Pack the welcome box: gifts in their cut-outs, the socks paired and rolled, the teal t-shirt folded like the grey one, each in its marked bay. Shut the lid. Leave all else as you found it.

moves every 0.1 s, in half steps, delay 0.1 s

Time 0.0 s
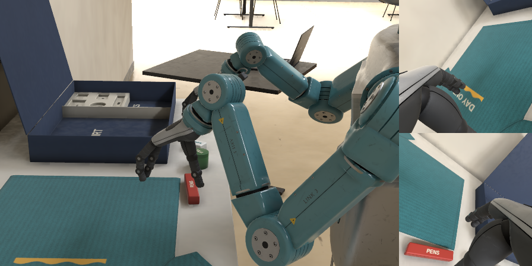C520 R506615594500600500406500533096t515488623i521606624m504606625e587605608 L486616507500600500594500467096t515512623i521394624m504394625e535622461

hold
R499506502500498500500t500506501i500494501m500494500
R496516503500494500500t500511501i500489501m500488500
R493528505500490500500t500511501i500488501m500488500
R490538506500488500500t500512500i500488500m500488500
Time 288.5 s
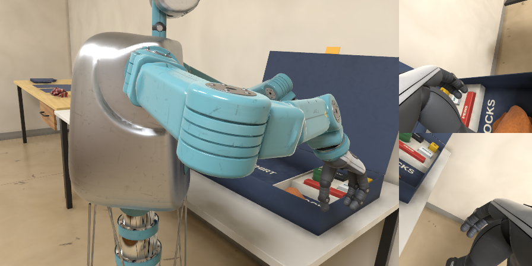C515 R574575398500600500595500532049t515515624i521579625m504578625e504520335 L585575483500600500401500512078t515500624i521407625m504407625e530547550

B499501501
L500500500 B497505503
B494510505
B491515508
B488521511
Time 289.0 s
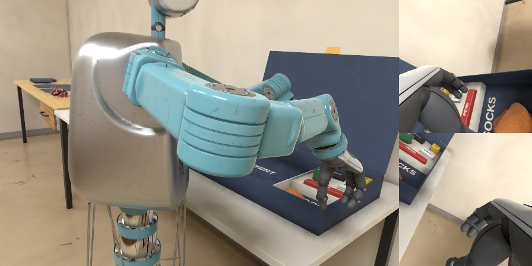C515 R574575400500600500595500533049t515515624i521579625m504578625e503520337 L584575485500600500401500511078t515500624i521407625m504407625e528547553

B485526514
B482530516
B480534518
B477538521
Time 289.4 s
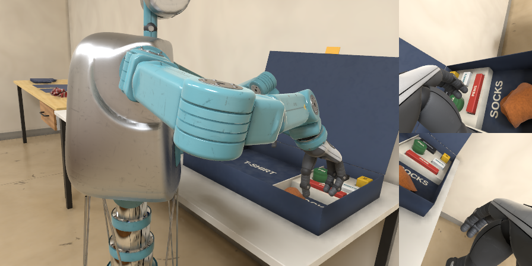C515 R569575416500600500593500537049t515515624i521579625m504578625e501520350 L575575502500600500400500507078t515500624i521407625m504407625e517547566

B474542523
B472546525
B471549527
B469552528
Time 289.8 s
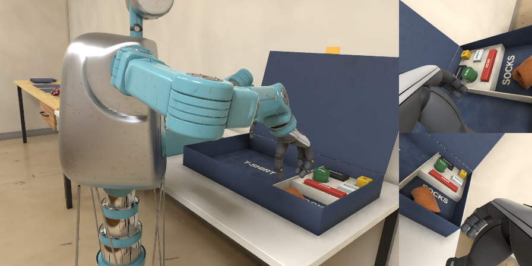C515 R559575442500600500590500543049t515515624i521579625m504578625e497520371 L560575528500600500400500500078t515500624i521407625m504407625e497547588

B467554529
B465556531
B464558532
B463560533
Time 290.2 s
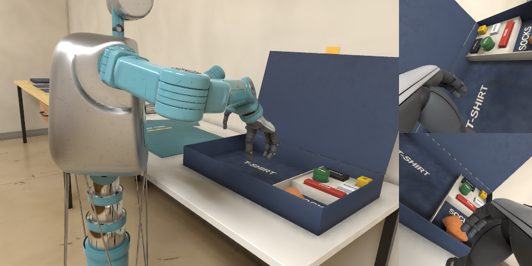C515 R544575475500600500586501551049t515515624i521579625m504578625e488520398 L537575560500600500400500490078t515500624i521407625m504407625e469547614

B463560533
B463561533
B463561533
B463560533
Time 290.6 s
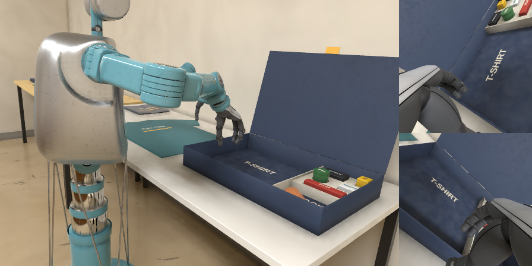C515 R523575509500600500580501560049t515515624i521579625m504578625e476520427 L507575594500600500402500480078t515500624i521407625m504407625e435547641

B463559532
B464558532
B465556531
B467554530
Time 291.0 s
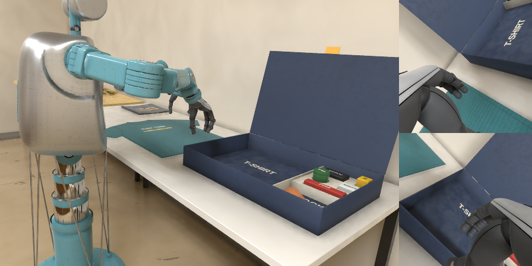C515 R500575541500600500574500568049t515515624i521579625m504578625e461520455 L475575624500600500405500470078t515500624i521407625m504407625e398547663

B469551528
B470549526
B472546525
B475542523
